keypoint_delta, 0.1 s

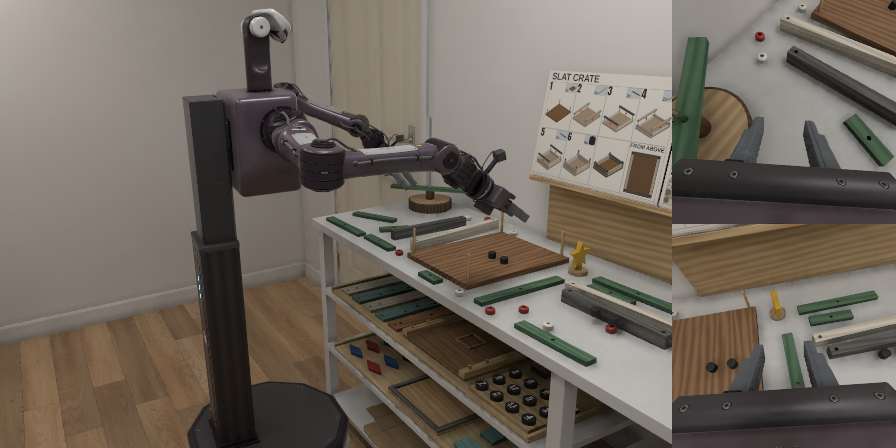R 429 461 1474, 75 61 27, 35 0 -94, 44. L 240 548 2147, 58 71 -40, -56 0 -83, 44. Base. Camera 668, -1 30 95, 100 4 0

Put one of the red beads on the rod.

R497549486488509503493509505 L490507453489499494496499488 B500500500
